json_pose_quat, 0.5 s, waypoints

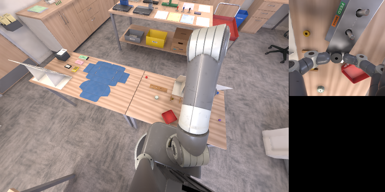R 433 -100 917, -1 0 -100, -100 -4 1, 25, tips 0 -26 157, 30 114 166, 0 23 159, -30 113 167. Base. Camera 2 177 1721, 45 15 -88, 31 -95 0
{"arm": {"position": [0.433, -0.100, 0.917], "rotation": [0.002, 0.720, -0.694, -0.002], "gripper": 0.025, "thumb": [0.000, -0.026, 0.157], "index": [0.030, 0.114, 0.166], "middle": [0.000, 0.023, 0.159], "ring": [-0.030, 0.113, 0.167]}, "base": [0.000, 0.000, 0.000]}

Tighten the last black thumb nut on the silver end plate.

{"arm": {"position": [0.433, -0.099, 0.916], "rotation": [0.002, 0.705, -0.709, -0.002], "gripper": 0.003, "thumb": [0.000, -0.012, 0.151], "index": [0.030, 0.117, 0.163], "middle": [0.000, 0.002, 0.148], "ring": [-0.030, 0.117, 0.163]}}
